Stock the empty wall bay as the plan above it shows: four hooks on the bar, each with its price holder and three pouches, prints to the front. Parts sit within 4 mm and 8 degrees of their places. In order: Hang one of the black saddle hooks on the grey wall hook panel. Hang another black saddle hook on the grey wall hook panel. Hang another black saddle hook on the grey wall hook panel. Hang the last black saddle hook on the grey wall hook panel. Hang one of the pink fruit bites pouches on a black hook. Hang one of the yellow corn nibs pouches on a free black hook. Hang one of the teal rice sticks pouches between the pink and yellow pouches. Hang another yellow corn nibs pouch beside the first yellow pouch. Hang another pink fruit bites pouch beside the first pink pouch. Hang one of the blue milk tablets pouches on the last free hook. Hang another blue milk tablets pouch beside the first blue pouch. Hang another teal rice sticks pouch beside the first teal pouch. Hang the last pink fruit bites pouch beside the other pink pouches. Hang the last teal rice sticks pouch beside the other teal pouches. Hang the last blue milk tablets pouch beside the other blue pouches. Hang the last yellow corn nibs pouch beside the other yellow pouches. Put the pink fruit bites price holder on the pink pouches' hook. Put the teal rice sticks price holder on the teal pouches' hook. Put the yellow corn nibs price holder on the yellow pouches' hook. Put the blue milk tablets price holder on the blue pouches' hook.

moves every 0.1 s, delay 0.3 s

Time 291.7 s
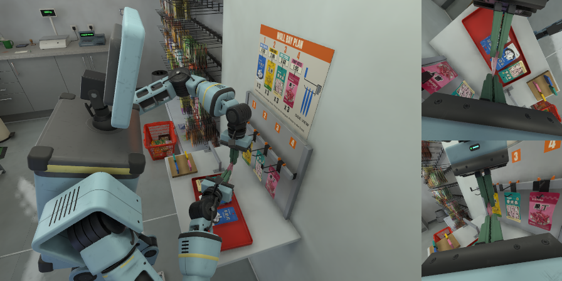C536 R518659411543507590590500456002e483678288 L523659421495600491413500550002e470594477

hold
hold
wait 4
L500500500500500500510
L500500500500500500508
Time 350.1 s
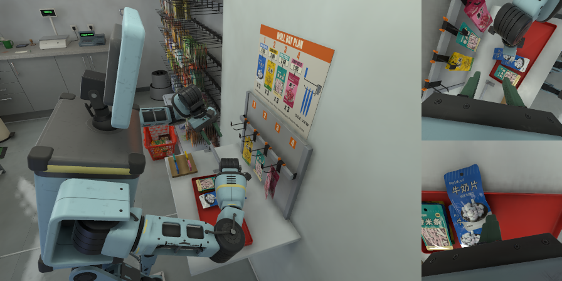C536 R519709412501600498547498412000e511655336 L505645443544589491419536454050e455647499

R499509498
R498507496
R497504492
R495502489
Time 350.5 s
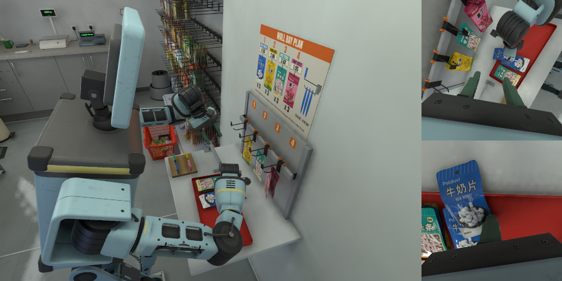C536 R519716412500600500547500412000e509658335 L505645443544589491419536454050e455647499

R494501486
R493501483
R492500481
R491500479
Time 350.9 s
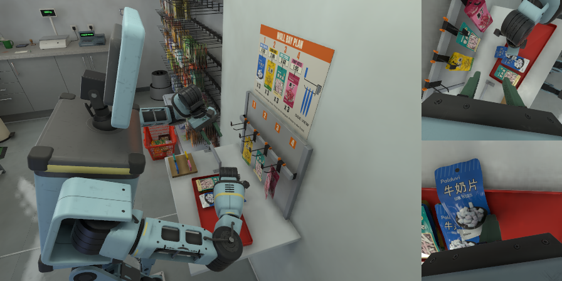C536 R517718409500600500547500412000e509659332 L505645443544589491419536454050e455647499

R491500478
R491500477
R491500477
R491500478
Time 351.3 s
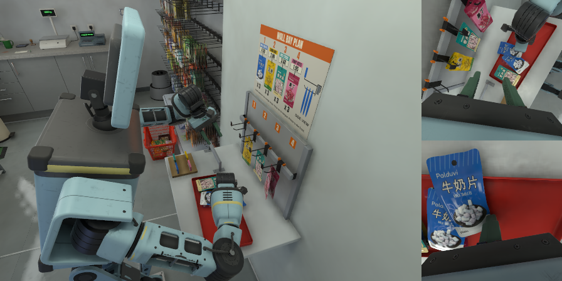C536 R514718400500600500547500412000e509660323 L505645443544589491419536454050e455647499

R491500478
R492500478
R493497481
R495494486
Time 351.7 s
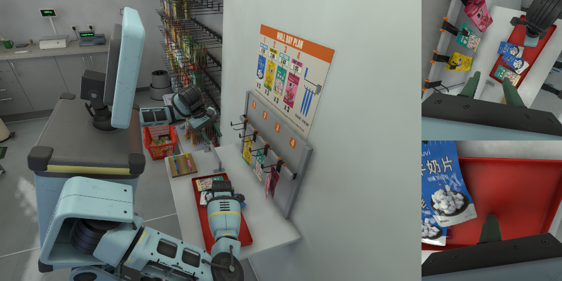C536 R510718390500600501547500412000e508661313 L505645443544589491419536454050e455647499

R503489495500499501500
R512485505500498501525
R520483514499497500500
R525485518499496500500
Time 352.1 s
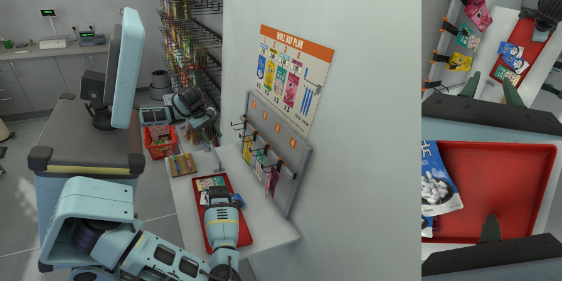C536 R508716383500600500547500412000e506660305 L505645443544589491419536454050e455647499

R522488516500496500500
R515492511
R508495506
R502499502500499500500
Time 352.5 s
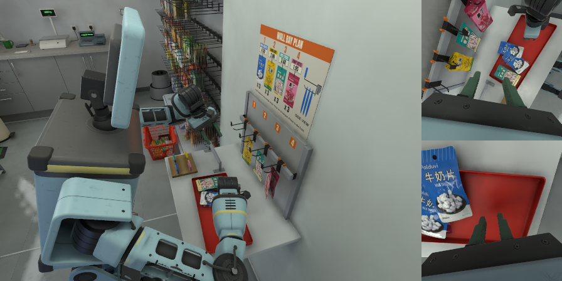C536 R516710389500600500552500414025e510656310 L505645443544589491419536454050e455647499

R500500500
hold
hold
R498502506500503500500
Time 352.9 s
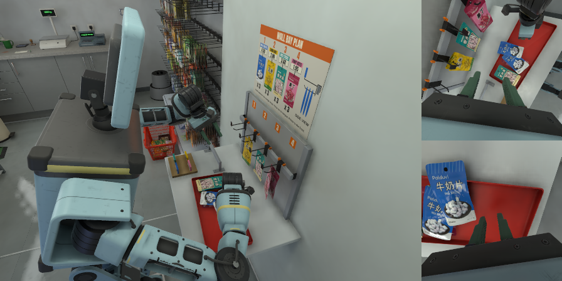C536 R519708391500600500553500415025e511654314 L505645443544589491419536454050e455647499

R496503514500505500500
R493506524500508500500
R492508529500510500500
R493511524500508500500
R495512515500505499500
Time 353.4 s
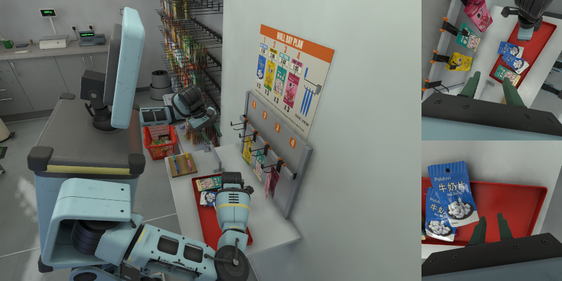C536 R518709394500600500550500413025e511655316 L505645443544589491419536454050e455647499

R498512506
R499511502
R500510499
R499508497
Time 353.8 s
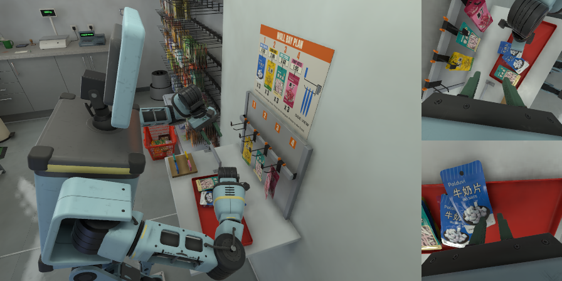C536 R515713403500600500540500408025e510658326 L505645443544589491419536454050e455647499

R498505494
R496503491
R494502487
R493501483
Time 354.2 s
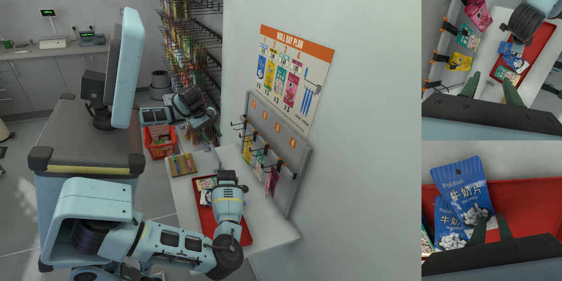C536 R515717404500600500539500408025e509660326 L505645443544589491419536454050e455647499

R492500481
R492500480
R491500479
R491500479
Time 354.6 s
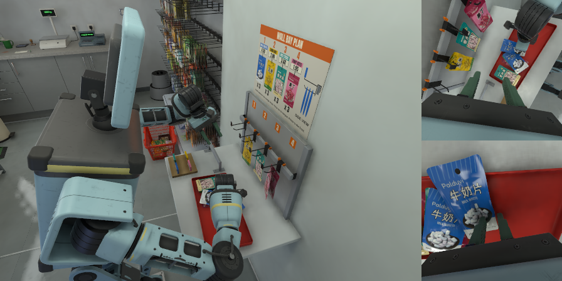C536 R513718398500600500540500408025e508661320 L505645443544589491419536454050e455647499

R493497482
R496494487
R503489495
R512485502500499500500
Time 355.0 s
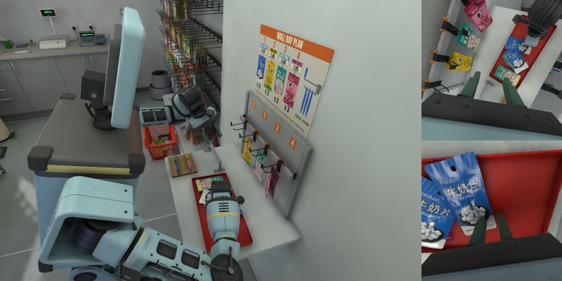C536 R509718389501600500539500408025e507661311 L505645443544589491419536454050e455647499

R520483507500497500500
R524485510500497501500
R521489509500498501500
R515492506500498500500
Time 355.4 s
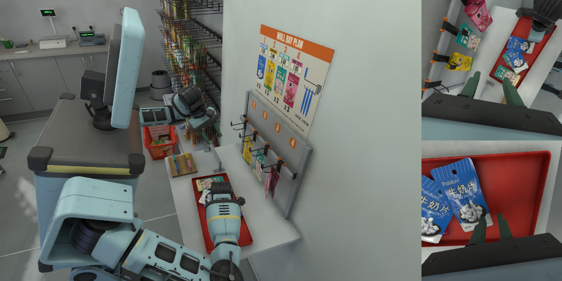C536 R510713386501600500540500408025e508659309 L505645443544589491419536454050e455647499

R507496502
R502498501
hold
hold
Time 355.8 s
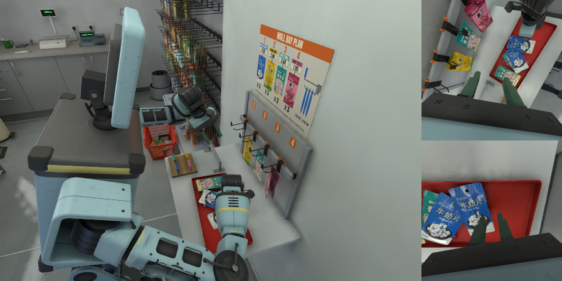C536 R518709390499600500543500410025e510655313 L505645443544589491419536454050e455647499

hold
hold
hold
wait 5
R501505503500500500503 L501498501501508495500e490493513
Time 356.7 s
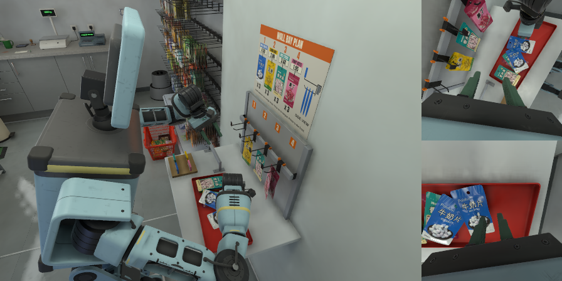C536 R519708390500600500544500410025e510655313 L505645443544589491419536454050e455647499

R502511507 L501498502502517491500e479487526
R502516511 L501501504502520489500e473490528
R503519512500499500500 L501505504502518490500e474501521
R503517509 L501504502501512493500
R502513504
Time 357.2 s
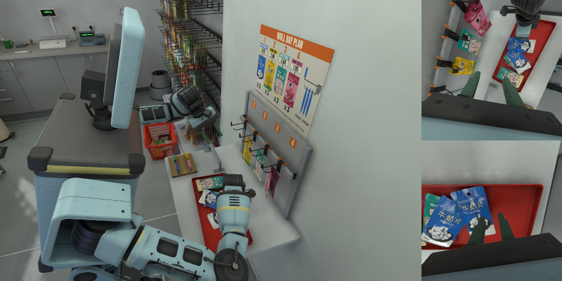C536 R520710391500600500544500410028e510656314 L505644443549586487416542465050e451644504

R500509501
R500505500500500499486
hold
R500501500500500500500
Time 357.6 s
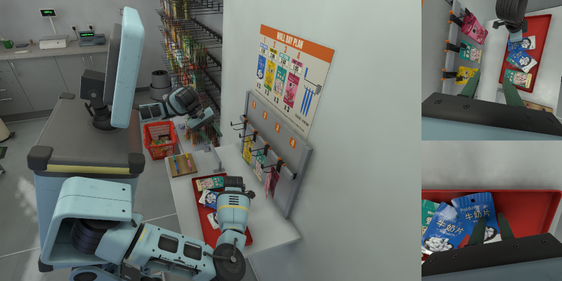C536 R521717395500600500544500410028e509658318 L505646444554581479416551481050e443644510

hold
R500501499500500500493
hold
hold
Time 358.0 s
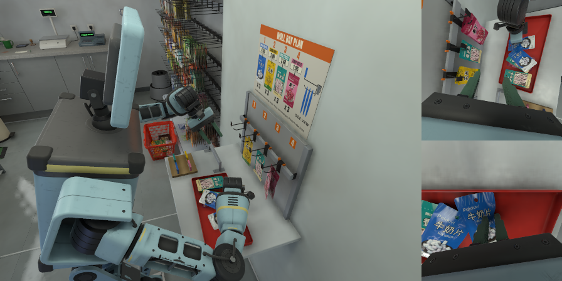C536 R521718396500600500545500410014e509659319 L505646444554581479416551481050e443644510

hold
R501501500500500500495 L500500500
hold
R500500500
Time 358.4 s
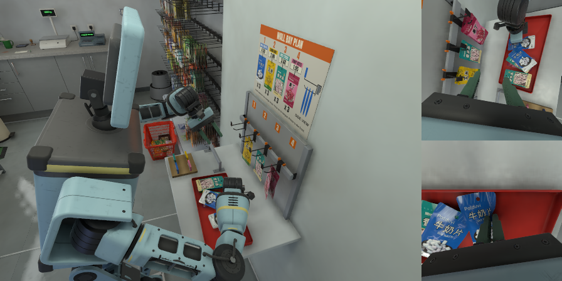C536 R521718395500600500545500410005e509659318 L505646444554582479416551481050e443644510

hold
R500501500
hold
hold
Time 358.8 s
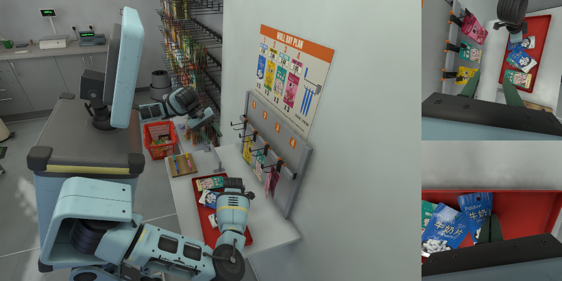C536 R521718395500600500545500410002e509659318 L505646444554581479416551481050e443644510

hold
hold
hold
R500495500
R500487500
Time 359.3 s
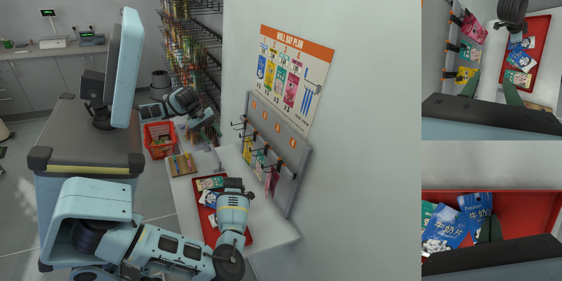C536 R521718395500600500545500410002e509659318 L505646444554582479416551481050e443644510

R501477500
R500470501503499499500
R501468504509497495500
R501471506515495490500
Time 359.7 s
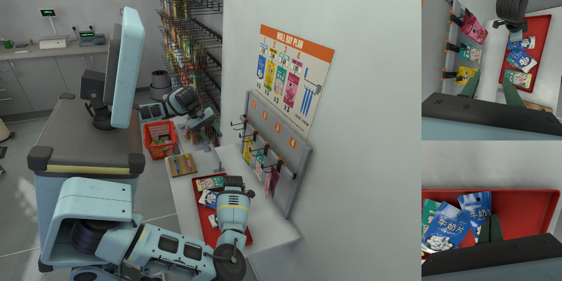C536 R521716395500600500544500410002e509658318 L505646444554582479416551481050e443644510

R501473509521494487500
R501475511524492485500
R501475514525492483500
R499475516525492481500
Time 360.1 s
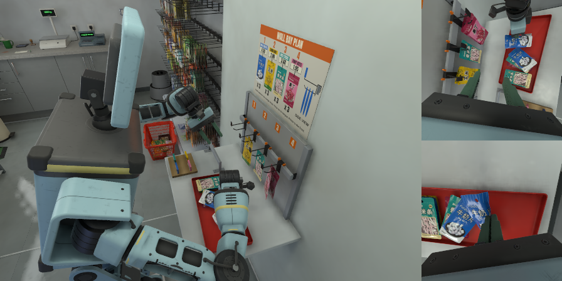C536 R521703397508599513548507413002e511654312 L505646444554581479416551481050e443644510

R497474519524492480500
R495474520523493480500
R494475523523493479500
R493475524523494478500
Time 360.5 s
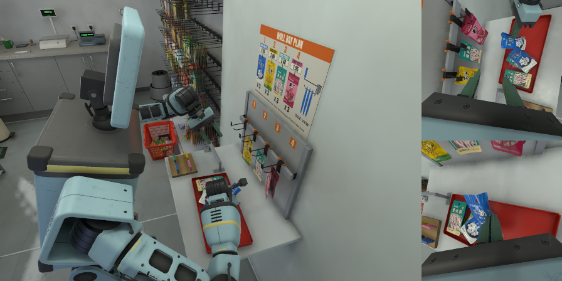C536 R521690403529580553564525427002e506656299 L505646444554581479416551481050e443644510

R490475527523495478500
R488474530522496477500
R487476533521497477500
R486477533519498478500
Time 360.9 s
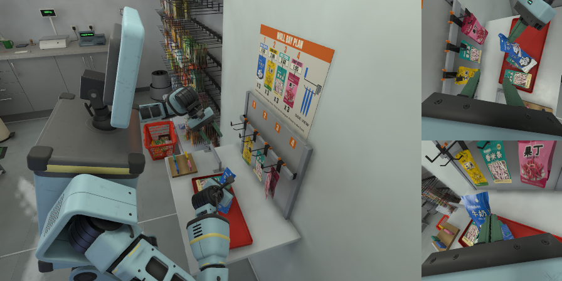C536 R518679413543545578578525443002e500663293 L505646444554582479416551481050e443644510

R487483527515499483500
R491488519510499488500
R496495510505500494500
hold
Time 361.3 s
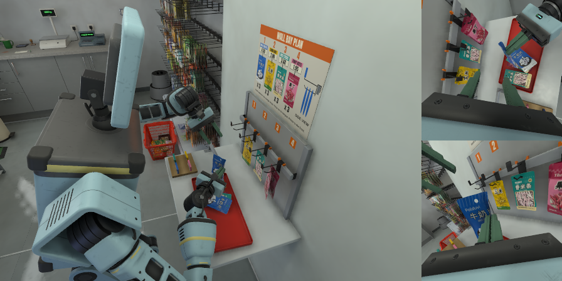C536 R512668427547506588587514452002e489679301 L505646444554582479416551481050e443644510

hold
R500500500
hold
hold
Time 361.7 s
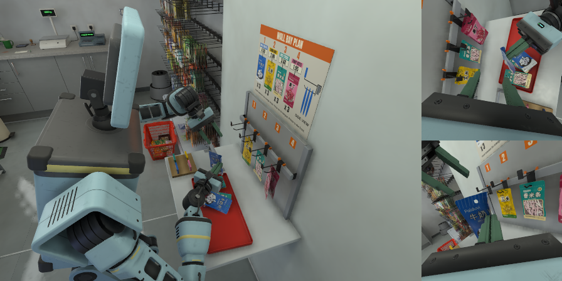C536 R511666430547496588588511453002e484685306 L505646444554582479416551481050e443644510

hold
hold
hold
hold
